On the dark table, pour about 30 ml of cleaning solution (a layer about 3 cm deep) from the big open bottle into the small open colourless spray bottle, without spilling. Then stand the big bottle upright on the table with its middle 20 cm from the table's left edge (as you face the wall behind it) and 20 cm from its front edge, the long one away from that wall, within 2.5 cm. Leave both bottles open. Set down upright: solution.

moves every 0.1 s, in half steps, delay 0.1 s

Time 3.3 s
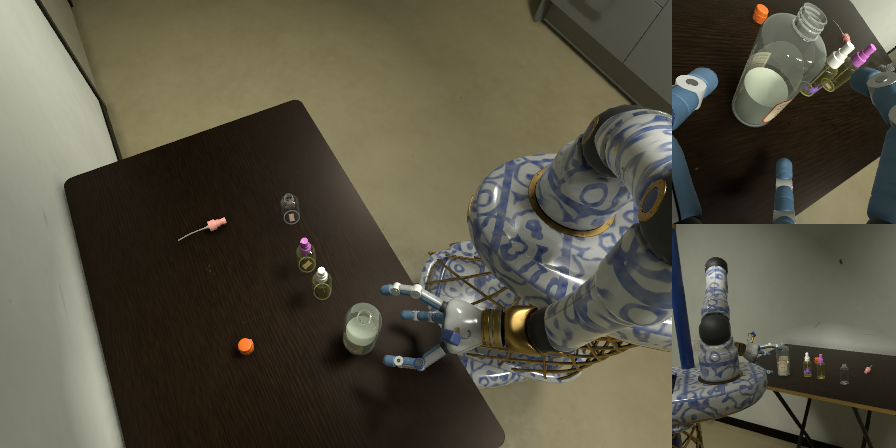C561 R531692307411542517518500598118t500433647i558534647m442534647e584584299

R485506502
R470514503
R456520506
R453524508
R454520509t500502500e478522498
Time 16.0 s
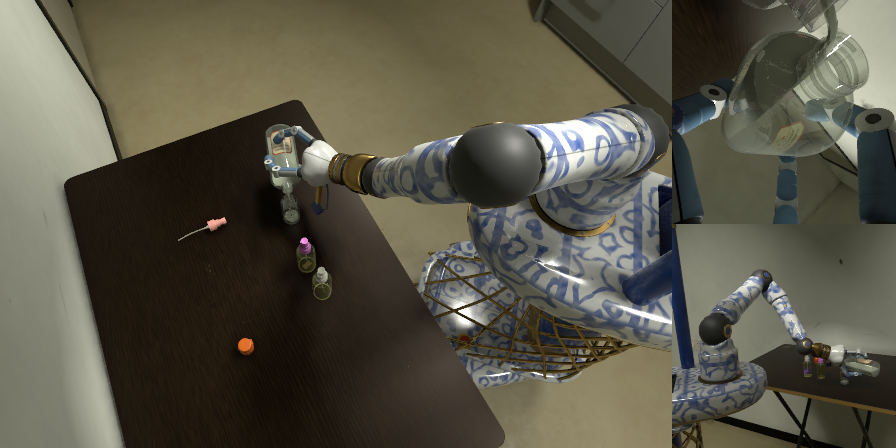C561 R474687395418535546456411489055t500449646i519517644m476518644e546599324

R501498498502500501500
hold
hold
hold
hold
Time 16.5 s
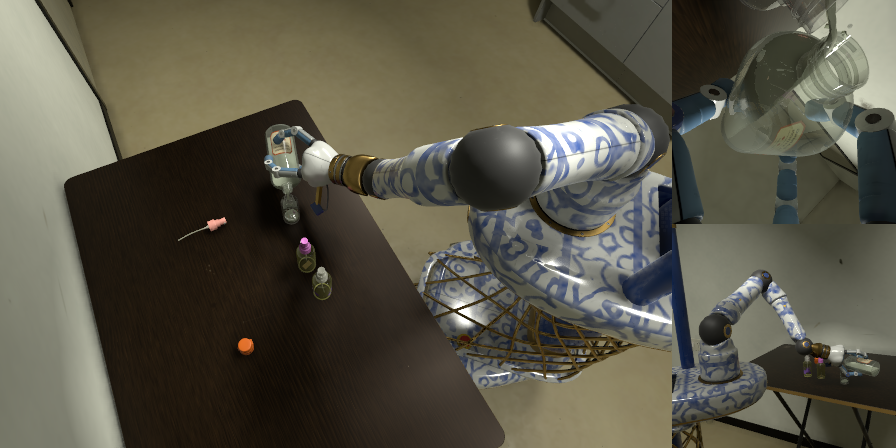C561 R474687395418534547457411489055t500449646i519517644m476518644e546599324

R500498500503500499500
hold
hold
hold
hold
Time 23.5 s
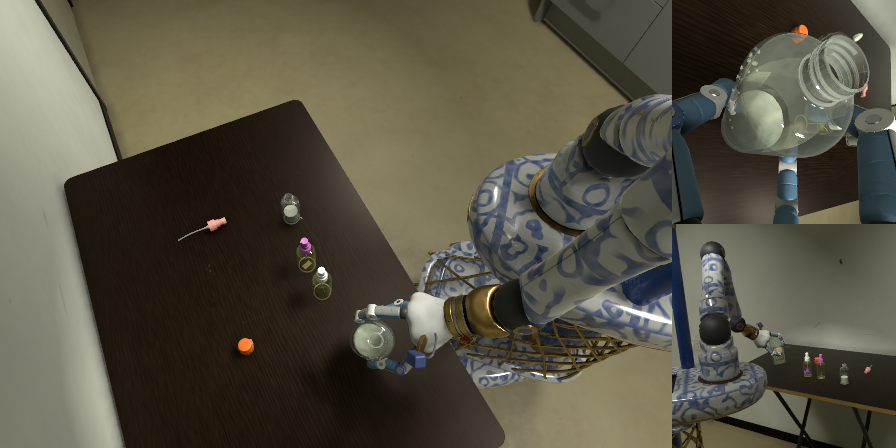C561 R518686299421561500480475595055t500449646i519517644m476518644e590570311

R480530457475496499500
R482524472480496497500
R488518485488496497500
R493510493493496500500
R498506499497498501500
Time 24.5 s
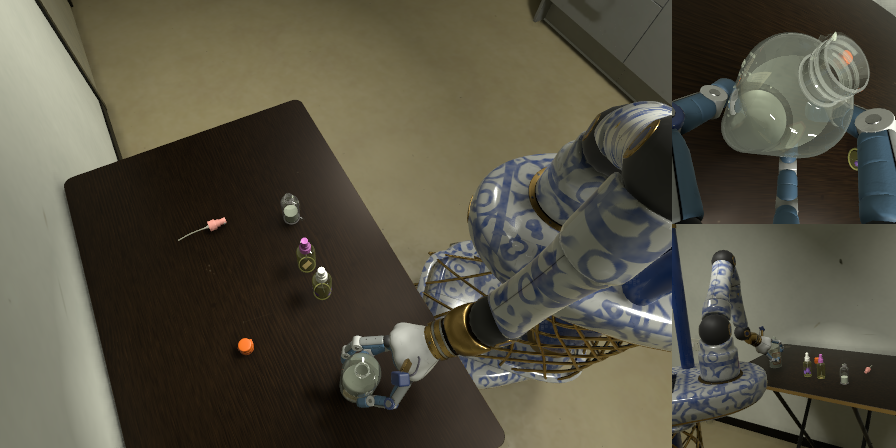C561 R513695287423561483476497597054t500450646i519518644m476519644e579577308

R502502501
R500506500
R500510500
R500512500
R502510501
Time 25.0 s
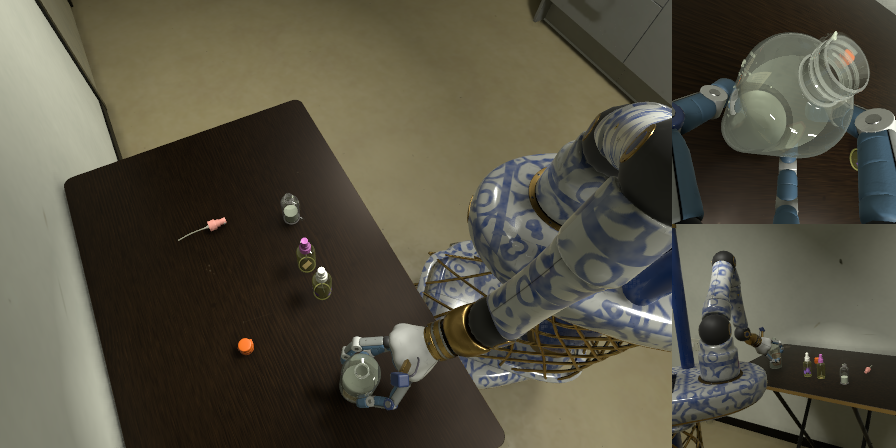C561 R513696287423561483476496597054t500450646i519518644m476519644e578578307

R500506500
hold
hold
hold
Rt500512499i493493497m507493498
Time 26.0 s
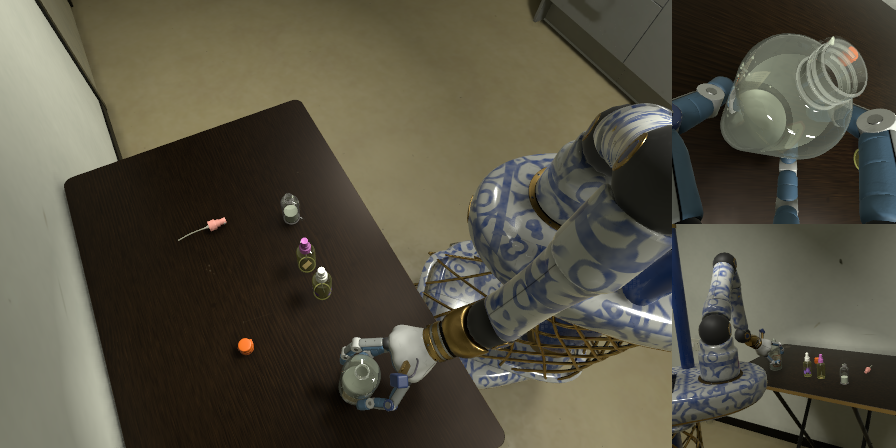C561 R513698287423561483476497597059t500447647i520519645m475520645e577580307

Rt500493500i515505501m486505501
Rt500485500i529512501m479508502
Rt500487500i529511501m479508501
Rt500494500i518507501m486506501
Rt500502500i507502500m493503500
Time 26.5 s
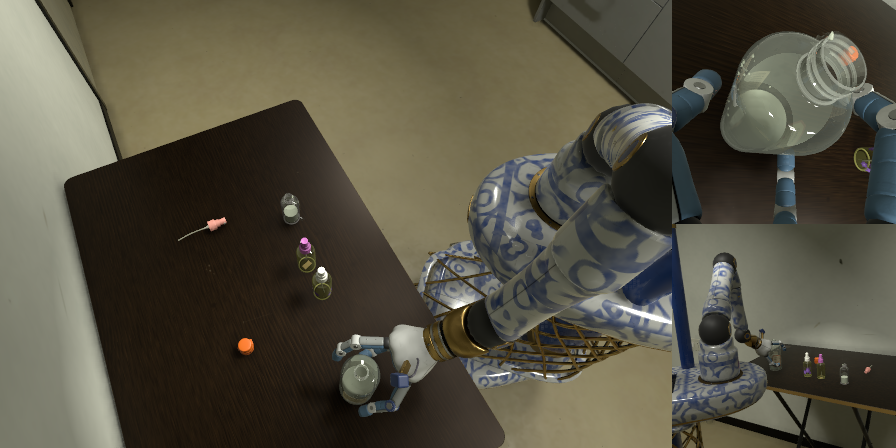C561 R513698287423561483476497597097t500433647i544528647m457527647e577580307

Rt500504500m496501500
R502496501t500499500i505502500m494503500
R505492503t500491500i509505500m490505500
R516482505t500492500i509505500m491505500
R527472510t500497500i506503500
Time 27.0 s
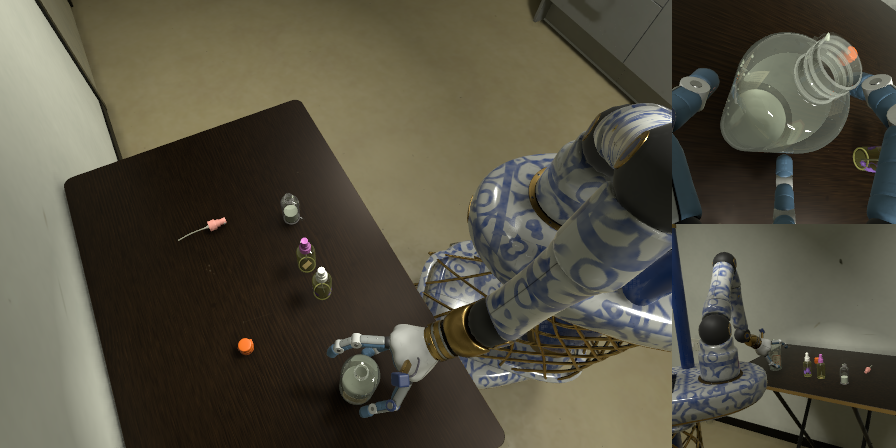C561 R514697288423561483476497597113t500432647i555532647m446532647e578579307

R536460510t500502500e539464517
R542450512
R545440511502500501500
R544436513
R537438509
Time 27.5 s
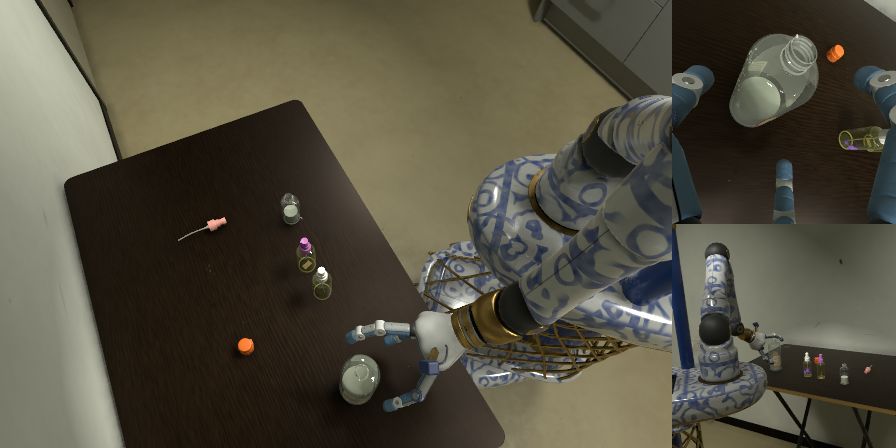C561 R523686290423561483476496597123t500430647i560535647m440535647e588569313

R529442506
R521452504
R512466503
R504482500
hold
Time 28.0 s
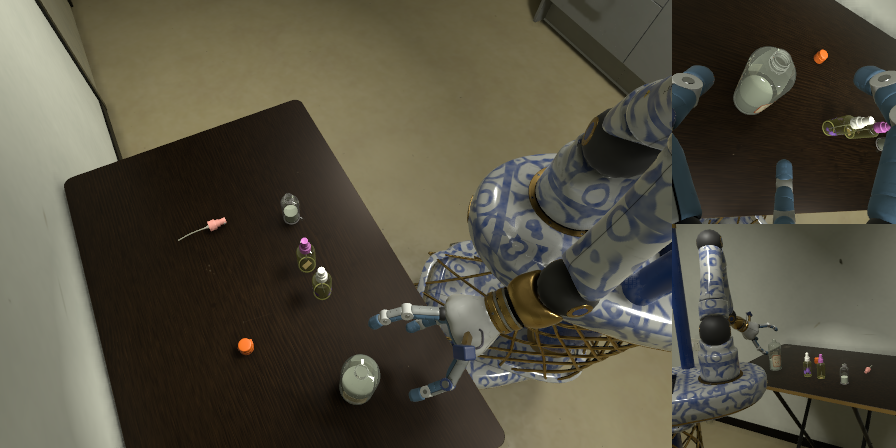C561 R531672292423561483476496597123t500430647i560535647m440535647e598558325

R500498500
hold
hold
hold
hold
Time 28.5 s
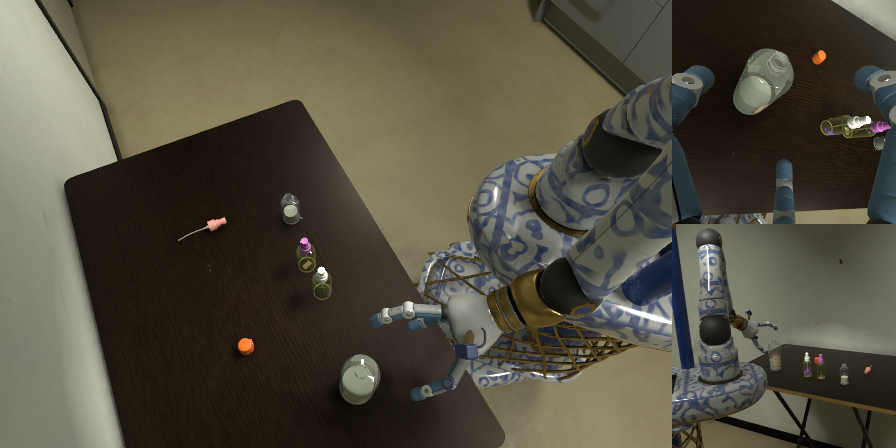C561 R531671292422561484476496597123t500430647i560535647m440535647e598558326

hold
hold
hold
hold
hold
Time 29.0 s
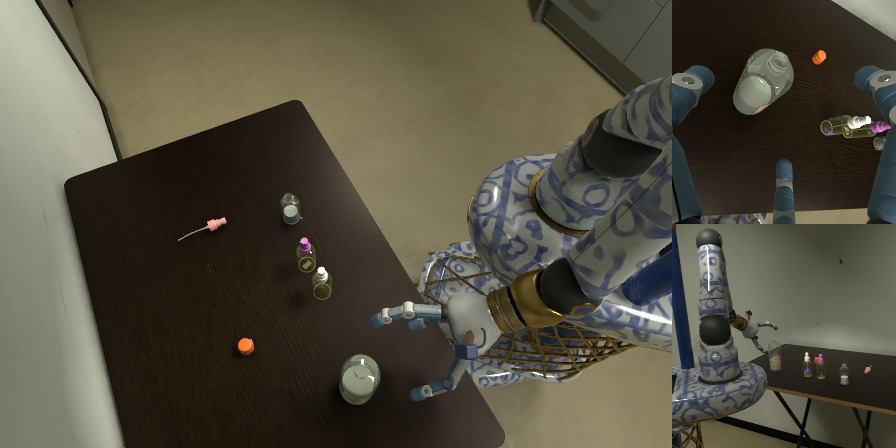C561 R531671292422561484476496597123t500430647i560535647m440535647e598558326

hold
hold
hold
hold
hold
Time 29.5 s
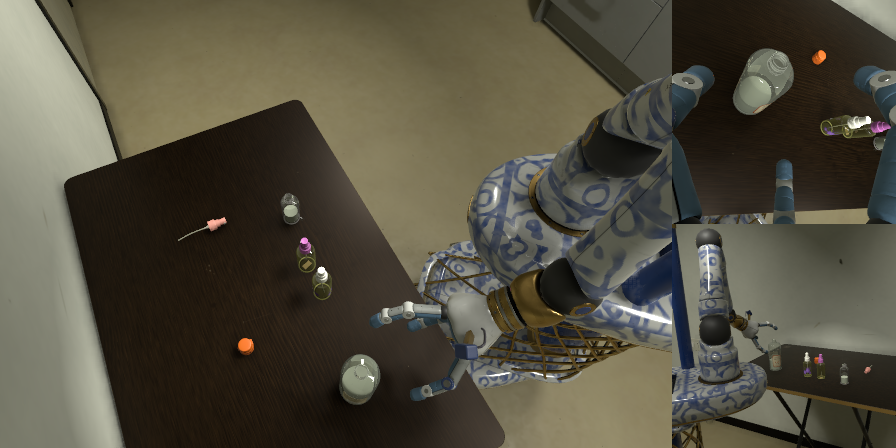C561 R531671292422561484476496597123t500430647i560535647m440535647e598558326

done
